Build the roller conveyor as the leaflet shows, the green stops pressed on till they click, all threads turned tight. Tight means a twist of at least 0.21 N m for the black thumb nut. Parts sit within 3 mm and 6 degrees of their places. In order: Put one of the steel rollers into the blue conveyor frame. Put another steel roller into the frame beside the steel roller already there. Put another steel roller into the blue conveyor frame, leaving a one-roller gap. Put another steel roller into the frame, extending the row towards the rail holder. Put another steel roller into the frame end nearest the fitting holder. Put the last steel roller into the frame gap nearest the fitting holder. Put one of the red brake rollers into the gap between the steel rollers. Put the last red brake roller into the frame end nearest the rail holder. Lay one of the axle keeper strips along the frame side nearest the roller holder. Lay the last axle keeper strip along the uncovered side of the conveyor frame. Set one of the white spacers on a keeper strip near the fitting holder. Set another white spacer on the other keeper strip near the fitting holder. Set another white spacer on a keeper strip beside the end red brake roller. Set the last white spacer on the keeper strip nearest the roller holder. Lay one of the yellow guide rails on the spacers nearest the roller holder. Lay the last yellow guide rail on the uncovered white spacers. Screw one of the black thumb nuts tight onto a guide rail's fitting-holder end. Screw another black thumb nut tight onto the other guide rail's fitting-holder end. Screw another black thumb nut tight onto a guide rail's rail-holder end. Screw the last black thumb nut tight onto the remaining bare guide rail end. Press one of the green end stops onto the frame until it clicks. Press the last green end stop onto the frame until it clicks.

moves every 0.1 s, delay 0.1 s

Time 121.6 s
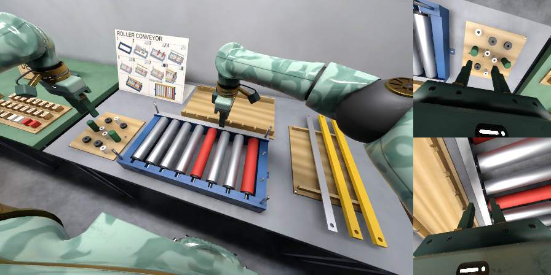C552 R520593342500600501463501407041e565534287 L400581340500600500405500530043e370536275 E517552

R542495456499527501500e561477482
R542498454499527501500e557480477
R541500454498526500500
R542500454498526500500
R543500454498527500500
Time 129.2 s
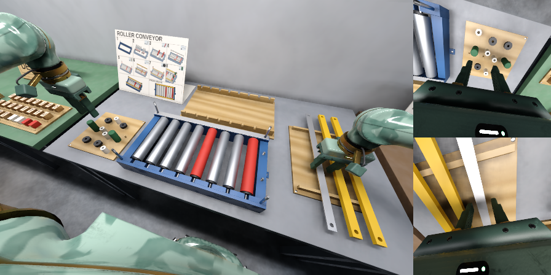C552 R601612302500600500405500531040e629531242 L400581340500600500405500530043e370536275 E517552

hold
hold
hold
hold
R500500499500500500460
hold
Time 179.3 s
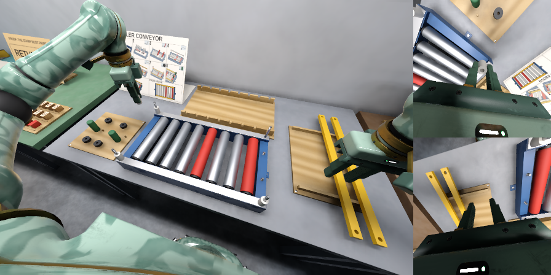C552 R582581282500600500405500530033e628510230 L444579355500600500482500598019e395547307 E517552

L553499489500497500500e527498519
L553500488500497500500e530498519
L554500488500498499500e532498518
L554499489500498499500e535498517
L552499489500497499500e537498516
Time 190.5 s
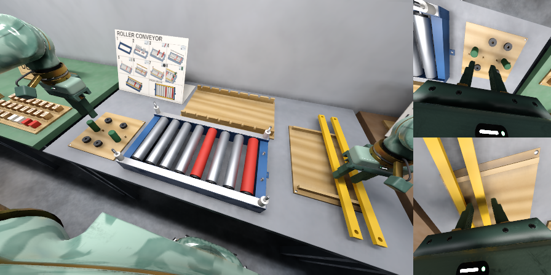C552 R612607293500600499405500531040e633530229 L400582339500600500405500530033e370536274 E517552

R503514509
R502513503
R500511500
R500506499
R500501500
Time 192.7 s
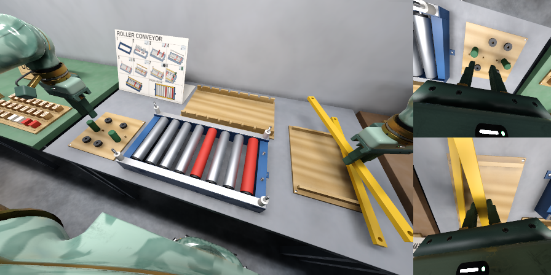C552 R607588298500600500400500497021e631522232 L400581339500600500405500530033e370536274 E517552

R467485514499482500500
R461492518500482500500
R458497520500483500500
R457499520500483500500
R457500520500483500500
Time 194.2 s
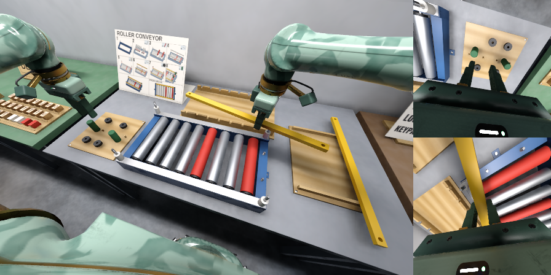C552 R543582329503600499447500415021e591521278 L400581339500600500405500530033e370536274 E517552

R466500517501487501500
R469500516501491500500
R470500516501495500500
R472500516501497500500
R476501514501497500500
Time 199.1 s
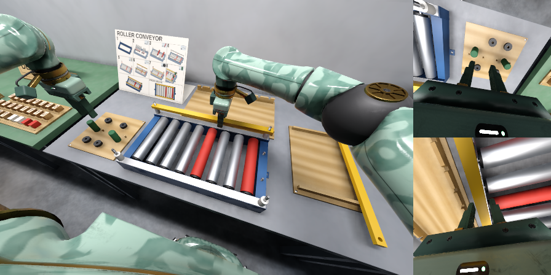C552 R517597345500600500469500405033e560536288 L400582339500600500405500530033e370536274 E517552

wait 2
R500493499
R500486498
R504475495500501500500
R510470490500504500507
R522479477500511500500
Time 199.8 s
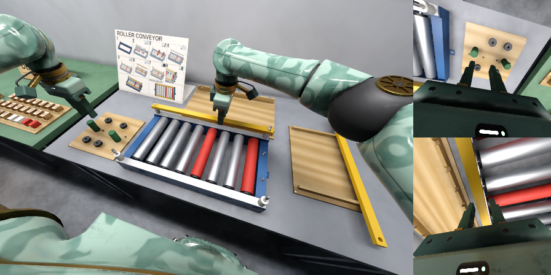C552 R518589344500600500468500405036e565530287 L400582339500600500405500530033e370536274 E517552

R534494463500518500500e557479487
R541502456500522500500e561480481
R542505455499522500500e554483478
R541506455498521500500
R541507455498521500500
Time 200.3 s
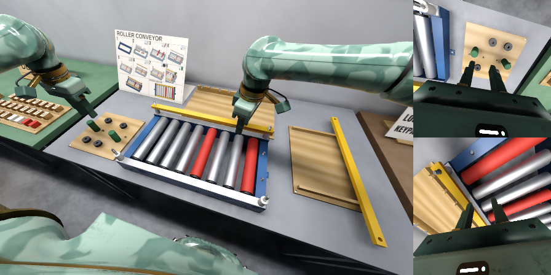C552 R537587323500600501438501422040e594520277 L400582339500600500405500530033e370536274 E517552

R543507455499521500500
R543506455499521500500
R545506458499522500500
R547507462499521499500
R551507465499521499500
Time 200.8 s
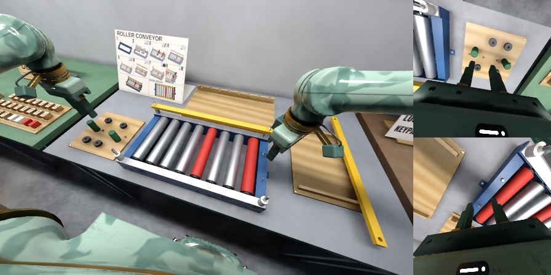C552 R560591300500600502412501452040e618517256 L400582339500600500405501530033e370536274 E517552

R552506468499521500500
R554506470499522500500
R555507471499522499500
R554507471499521499500
R554506471499521499500
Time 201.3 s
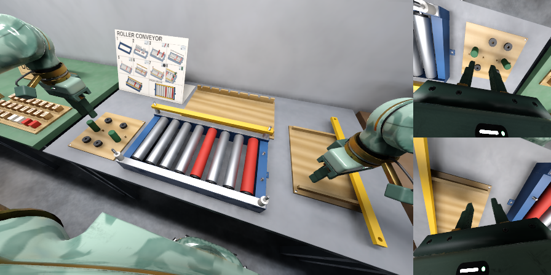C552 R587594283500600501401500490040e633523226 L400582339500600500405500530033e370536274 E517552

R554507471499521500500
R552507472499520500500
R545507475499518499500
R535507480499515499500
R522509487499509499500
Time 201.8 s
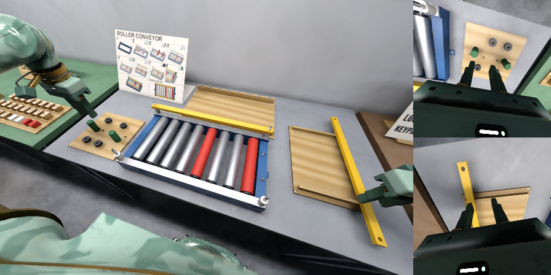C552 R613598270499600501403499525040e636534200 L400581339500600500405500530033e370536274 E517552

R511510494
R504507498500501499500
hold
hold
hold
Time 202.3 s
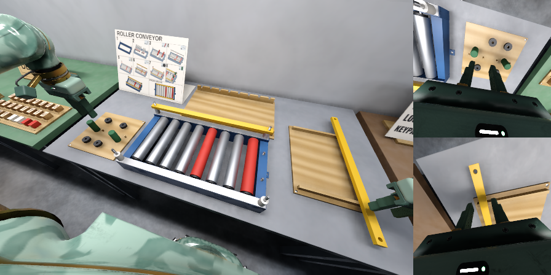C552 R618601267500600500405500531040e635536198 L400581339500600500405500530033e370536274 E517552

hold
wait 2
R502501505
R504503512
R507505523
R510507532
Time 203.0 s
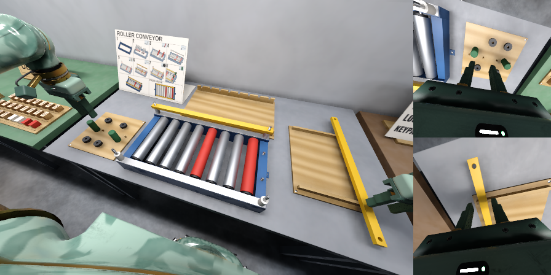C552 R619602271500600500405500531040e636534201 L400581339500600500405500530033e370536274 E517552

R512509539500500500500
R512510540
R510511536
R508512528
R505513517
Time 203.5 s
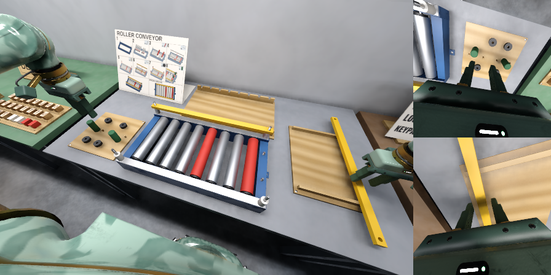C552 R626609292500600499405500531040e634531225 L400582339500600500405500530033e370536274 E517552

R503514508
R501513503
R500510501
R500506500
hold
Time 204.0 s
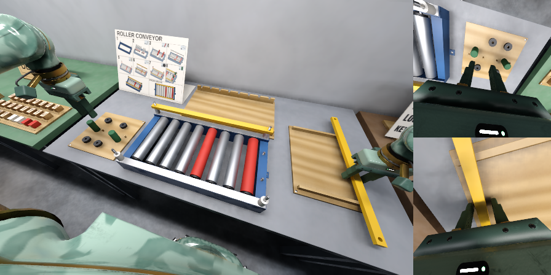C552 R626615294500600500405500531040e634533228 L400582339500600500405500530033e370536274 E517552

hold
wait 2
R500499499500500500460
hold
hold
R500500500
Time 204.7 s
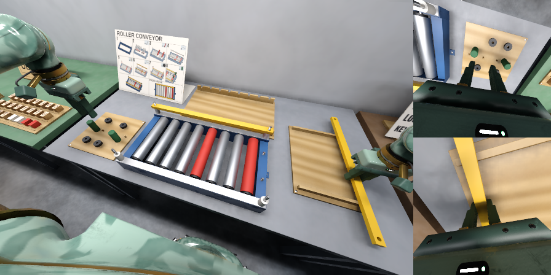C552 R626615294500600500405500531022e634533228 L400582339500600500405500530033e370536274 E517552

R500497500
R500491500
R499482500500497500500
R496473499500492500500
R494465498500488500500
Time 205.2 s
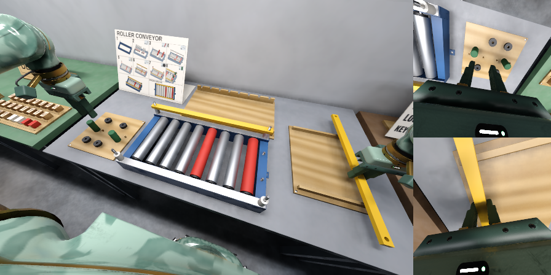C552 R626610294500600500404500527021e634532227 L400581339500600500405500530033e370536274 E517552

R492457499500485500500
R489456499500484500500
R486458498499483500500
R478465497499482501500e498485501
R468474497500482501500e496486503
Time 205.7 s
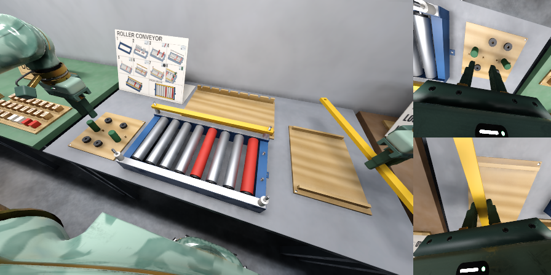C552 R620588293500600500400500498021e634526224 L400582339500600500405500530033e370536274 E517552

R459484496500483500500
R452493495499484500500
R448497495499485500500
R447499494500485500500
R447499494500485501500
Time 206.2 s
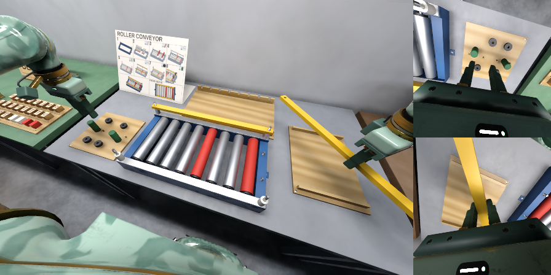C552 R593583291501600499407501464021e631519232 L400582340500600500405500530033e370536274 E517552

R447499494500484501500
R447500494500484501500e484489530
R447500494500485501500e481489532
R446499494500485501500e477490535
R447499494500485501500e474490535
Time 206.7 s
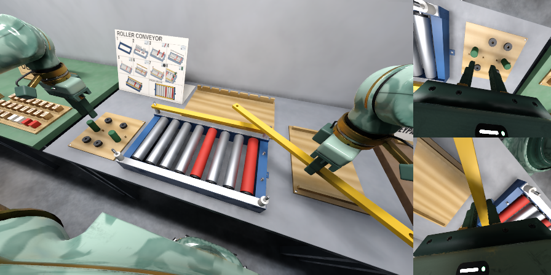C552 R564582288502600499421501439021e621513248 L400581339500600500405500530033e370536274 E517552

R446499494500484501500
R446499494499484501500
R446499494499485501500
R447500494500485501500
R447500494500484501500
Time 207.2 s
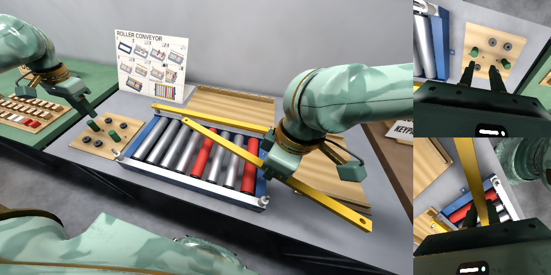C552 R536582285503600498442500418021e601509268 L400582339500600500405500530033e370536274 E517552

R447499494500484501500
R449499496500486501500
R454500498500488502500
R460500501500491502500
R463500505501494501500
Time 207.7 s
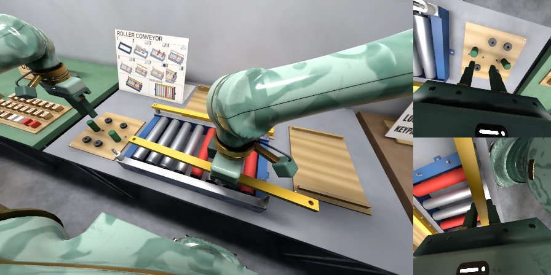C552 R511582284503600498464499407021e578509280 L400582339500600500405500530033e370536274 E517552

R467501507501496501500
R471502508500497501500
R480504506500498501500
R490507503501499501500
R497506501
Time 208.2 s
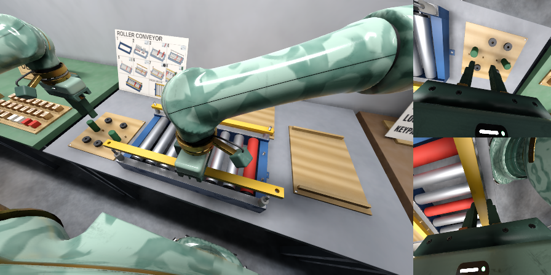C552 R499584287503600498469499405021e567511283 L400582339500600500405500530033e370536274 E517552

hold
hold
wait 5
R499498500
R499498500500500499500
R500500500
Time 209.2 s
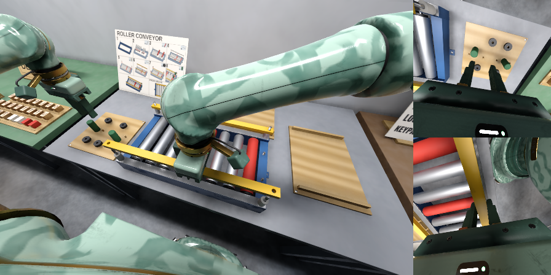C552 R498585287503600499469500405021e565512283 L400582339500600500405500530033e370536274 E517552

R500502500
R500502499
hold
hold
hold
R500499500
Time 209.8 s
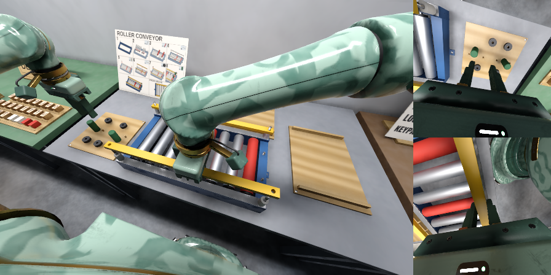C552 R498586287504600499469500405021e565512283 L400582339500600500405500530033e370536274 E517552

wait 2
R500499498
R499500496
R499502497
R500504499
R500505499
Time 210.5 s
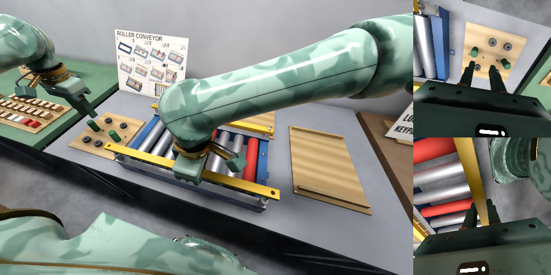C552 R498587287504600499469500405021e565512284 L400582339500600500405500530033e370536274 E517552

R500505499
R500504499
R500503499
hold
R500500500
